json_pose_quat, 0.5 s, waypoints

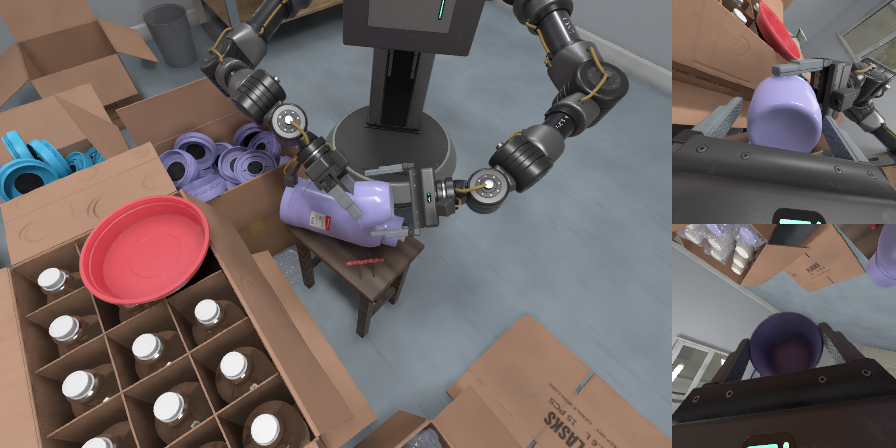R 688 -40 695, 42 76 -50, -80 4 -60, 93. L 684 -11 702, 11 -96 -26, -76 -25 60, 110. Camera 1130 4 1277, -55 -12 -83, -19 98 -1
{"right": {"position": [0.688, -0.040, 0.695], "rotation": [0.492, -0.687, 0.529, 0.075], "gripper": 0.093}, "left": {"position": [0.684, -0.011, 0.702], "rotation": [0.533, 0.732, -0.304, 0.296], "gripper": 0.110}}

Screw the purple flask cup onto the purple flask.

{"right": {"position": [0.688, -0.040, 0.696], "rotation": [0.491, -0.688, 0.529, 0.075], "gripper": 0.083}, "left": {"position": [0.686, -0.019, 0.701], "rotation": [0.532, 0.732, -0.304, 0.298], "gripper": 0.070}}
